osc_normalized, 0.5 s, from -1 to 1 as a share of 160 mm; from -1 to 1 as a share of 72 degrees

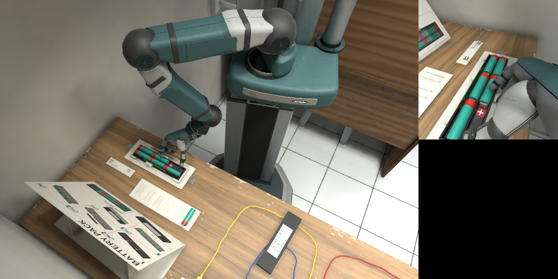R 235 -286 845, 60 -8 -80, -29 -95 -12, 51, tips 15 2 124, 13 92 125, 6 43 74. Base. Camera 756 -7 1832, -54 -14 -83, -22 98 -2

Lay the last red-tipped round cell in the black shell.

[0.321, 0.192, 0.144, -0.072, 0.163, 0.336, -0.05, 0.000, 0.000, 0.000, 0.011, -0.009, 0.001, 0.000, 0.000, 0.000, 0.000, 0.000, 0.000]
